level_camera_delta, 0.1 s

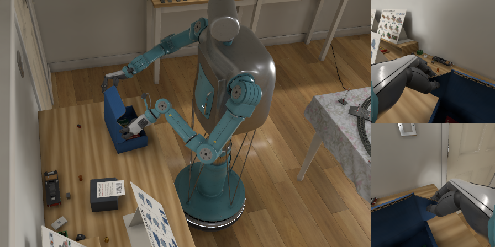R -301 1285 1447, -29 70 -65, -92 -2 39, 0, tips 14 40 124, 21 51 126, 5 54 126. L -194 1285 1196, -68 70 23, 34 2 94, 0, tips 14 -40 124, 22 -50 125, 2 -54 126. Base. Camera 1453, 5 71 70, 100 -7 0

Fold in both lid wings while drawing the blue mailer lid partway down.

R505503496499506500500t505527487i498481491m500488494 L501502507500493499501t505473487i497519491m502512494 B500500500
